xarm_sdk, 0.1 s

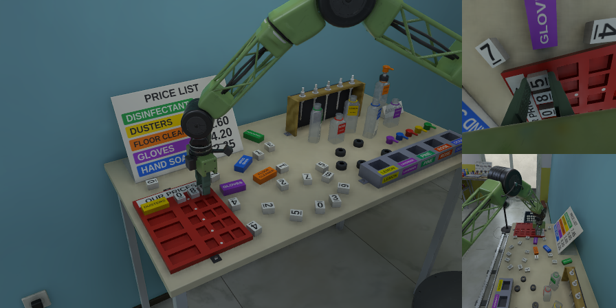R 1005 72 838, 0 0 -100, -60 80 0, 32. Base. Camera 787 985 1540, 12 -84 -52, -99 -13 -2
arm.set_servo_cartesian([1004.9, 71.7, 837.5, 179.8, 0.2, -143.3])
arm.set_gripper_position(265)
base.move(0.0, 0.0, 0.0)

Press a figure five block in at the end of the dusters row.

arm.set_servo_cartesian([1004.9, 71.7, 838.5, 179.9, 0.2, -143.2])
arm.set_gripper_position(3)
